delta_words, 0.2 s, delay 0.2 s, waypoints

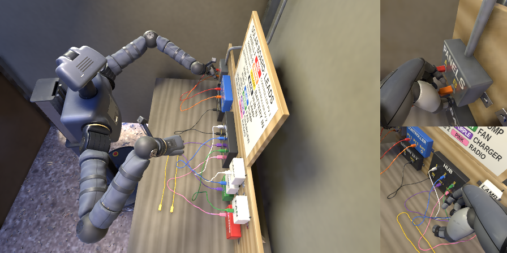R -42 754 404, -11 97 23, 91 0 41, 24, tips 15 20 125, 15 74 125, 7 43 74, -10 40 66, -21 39 60. L 216 913 1029, 66 76 -2, -2 -1 -100, 17, tips 16 -25 125, 15 -70 125, 6 -44 74, -10 -40 66, -21 -39 59. Base. Camera 1116, 4 83 56, 100 -5 0

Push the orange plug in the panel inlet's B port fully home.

R right 0 tipaway 0 open 1t500500500i500500500m500500500r500500500l500501500 L right 0 tipaway 0 close 7t500494500i500505500m500500500r500500500l501500499
